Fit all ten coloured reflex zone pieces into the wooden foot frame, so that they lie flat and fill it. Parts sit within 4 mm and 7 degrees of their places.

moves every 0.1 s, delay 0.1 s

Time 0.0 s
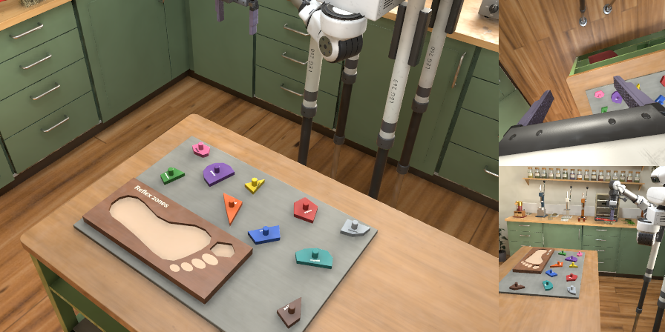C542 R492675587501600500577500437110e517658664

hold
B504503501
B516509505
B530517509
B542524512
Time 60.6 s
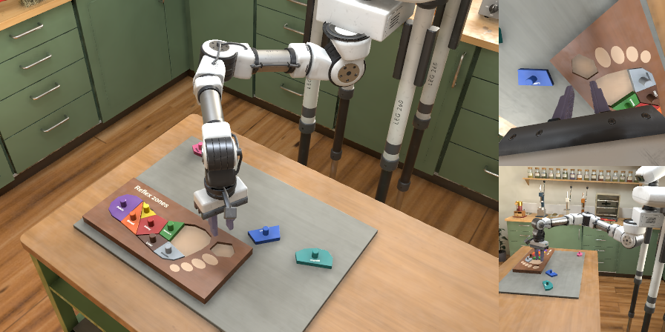C542 R495734452500600500414500450030e481673542

R554502517
R544504514
R528506508
R514507504
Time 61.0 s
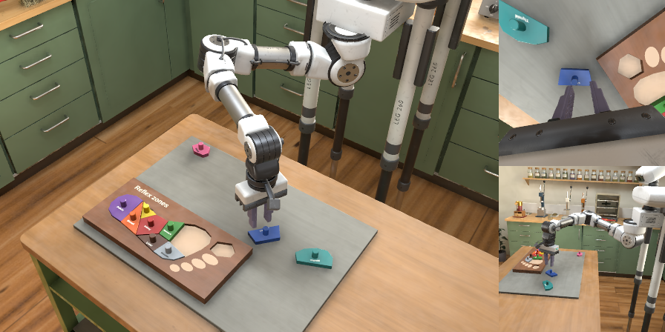C542 R512735458500600500414500450030e481672543

hold
R501502500
hold
hold
R500506500
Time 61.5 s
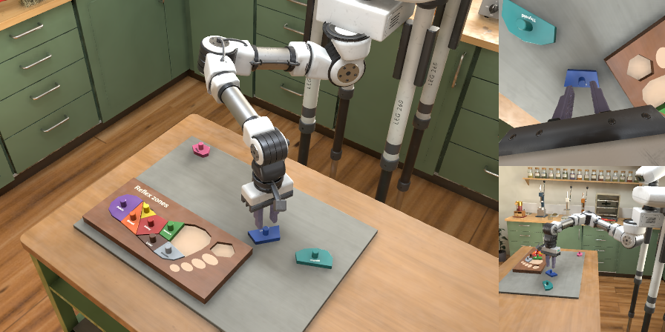C542 R514736458500600500413500450030e481672542

R500512500499500501500
R500517500
R500517500
R500515500
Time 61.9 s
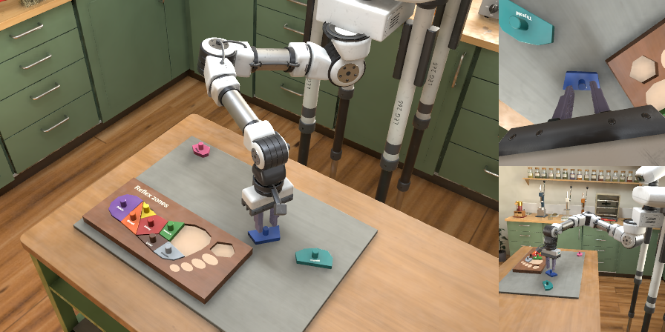C542 R514741458500600499414499450030e480675542

R500511500
hold
hold
R500500500
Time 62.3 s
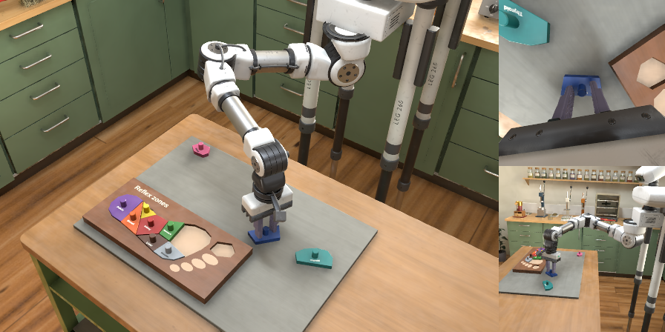C542 R514745458500600499414499450030e480676542

R500500500500500500470
hold
hold
hold
hold
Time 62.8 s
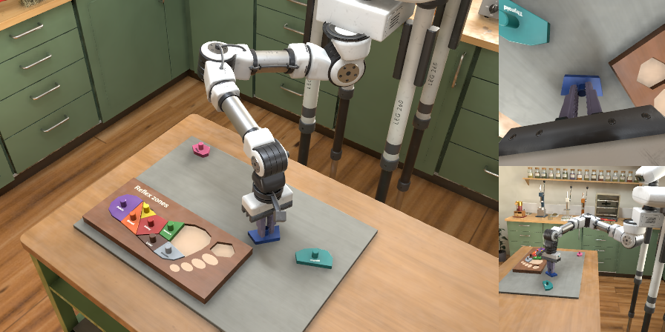C542 R514745458500600499414499450014e480676542

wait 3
R498493500501501500500
R493484499501504499500
R478474495500513499500
R462469492500523500500
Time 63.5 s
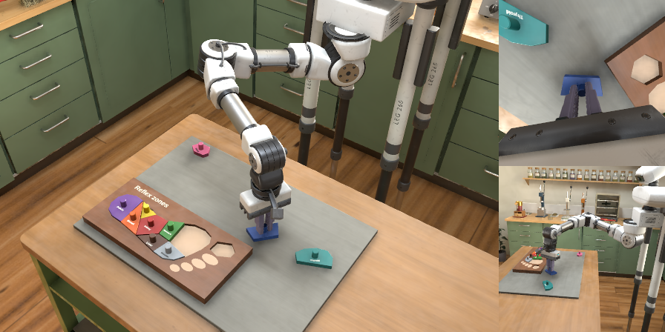C542 R510739457500600500410500457014e480674543

R447471488500533500500
R438478486500539500500
R432489485500541500500
R433498485500540500500
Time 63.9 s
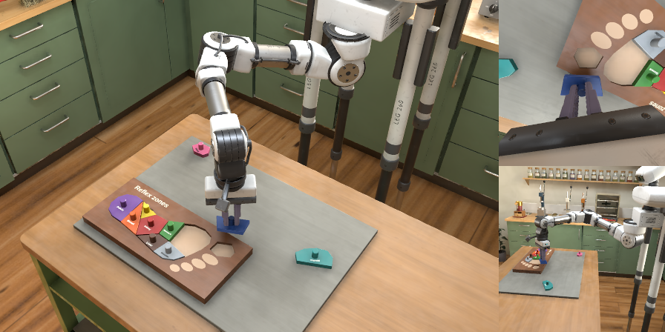C542 R490730452501600500400501499014e481670543

R441509487500536500500
R452516489500530501500
R469519493500519501500
R484516496500510501500
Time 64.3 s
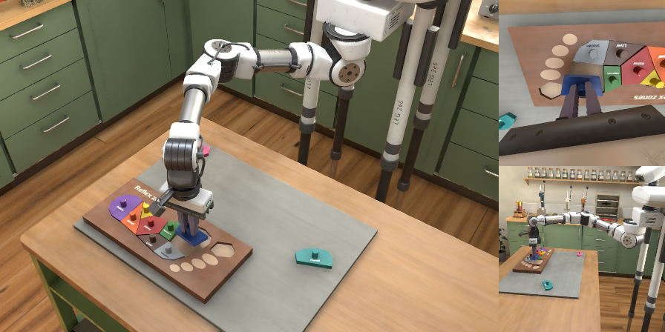C542 R466735447501600500412500547014e482673536

R496510499
hold
R500501500
hold
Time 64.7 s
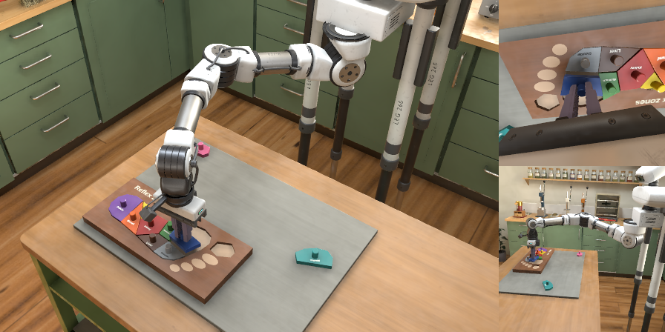C542 R465737447500600500413500549014e482674536

hold
R500502500
R500504500
R500506500
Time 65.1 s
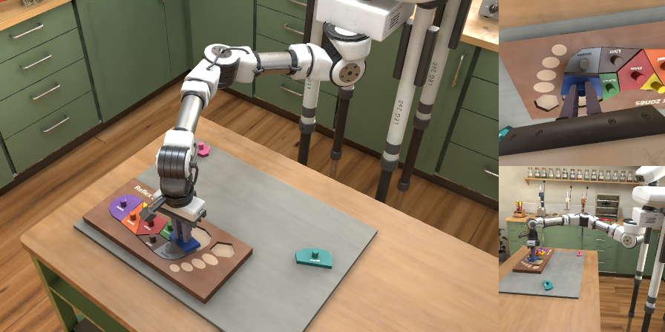C542 R465738447500600500413500549014e482675536

R500506500
R500506499
R499506499
R499505499
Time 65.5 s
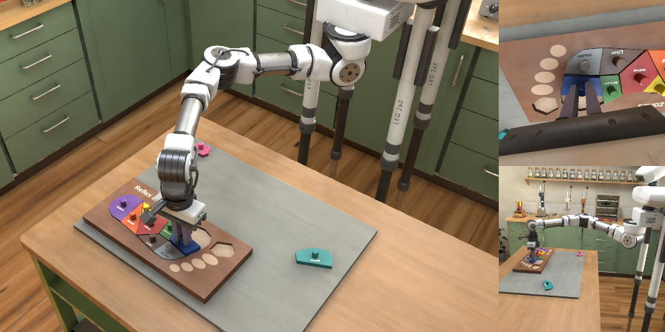C542 R465741446500600500413500549014e482676535

R499504499
hold
hold
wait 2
R500500500499500500516
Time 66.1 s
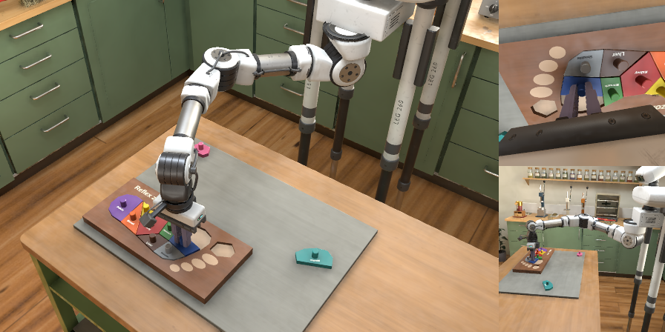C542 R465741446500600500413500549014e482677535

hold
hold
R500498500
R500494500
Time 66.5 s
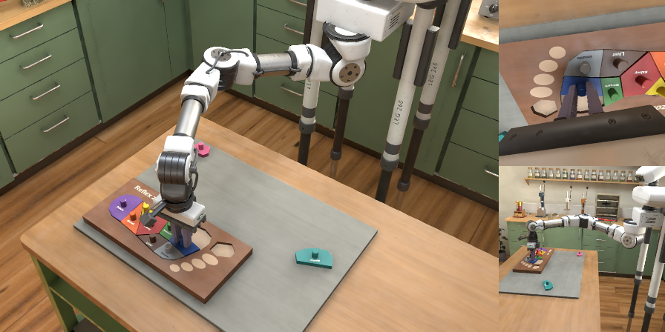C542 R465741446500600500413500549029e482677536

R500489500
R502484500
R506482499
R519487498
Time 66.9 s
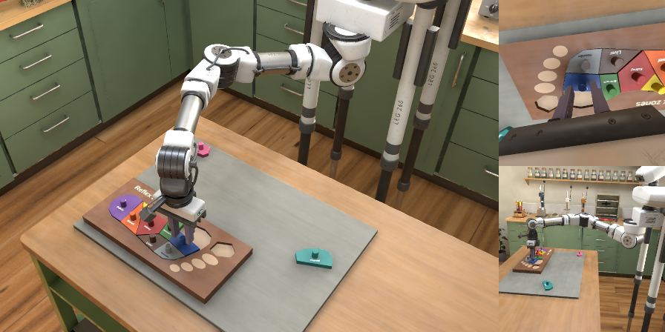C542 R466736446500600500413500549030e482674536

R534494497e500497503
R549499496
R560500496
R571499495
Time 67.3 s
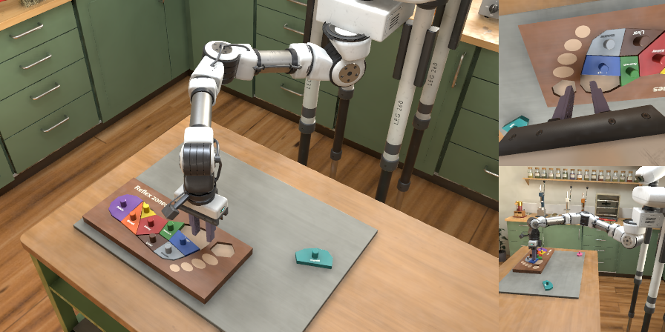C542 R484734445500600500413500549030e483672536

R577500494
R580500494
R580501494
R575500495
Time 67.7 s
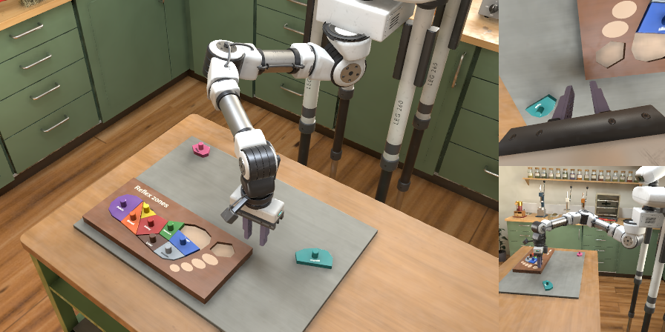C542 R515734443499600500413500549030e486668529

R568500495
R556502496
R543504497
R526505498
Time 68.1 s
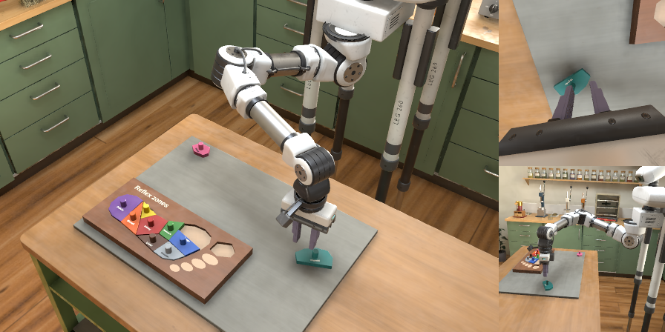C542 R539735441499600500413500549030e492667519

R513505499
R504504500
R501502500
hold
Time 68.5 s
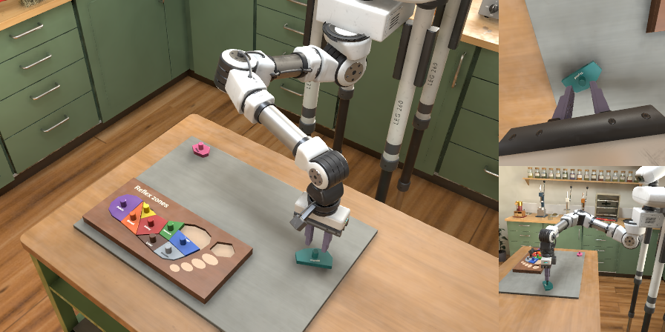C542 R542736441500600500413500549030e493667517

hold
R500506500
R500512500
R500517500
R499518500
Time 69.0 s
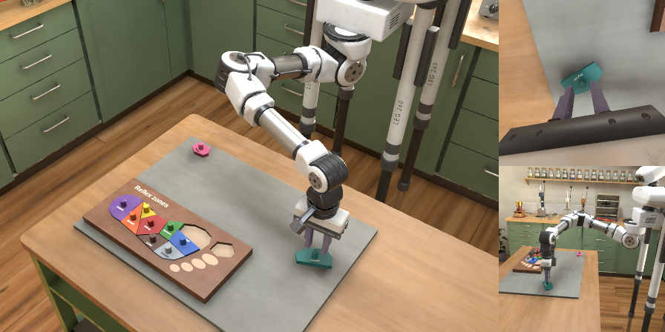C542 R542740441500600500413500549030e493669517

R499515500
R500511500
hold
R500502500
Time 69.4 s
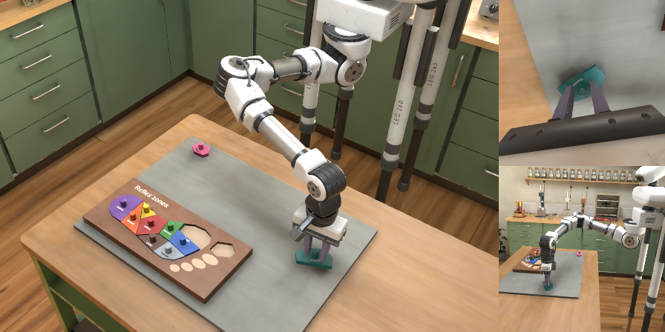C542 R542745441500600500413500549030e493672516

hold
R499500500500500500470
hold
hold
hold
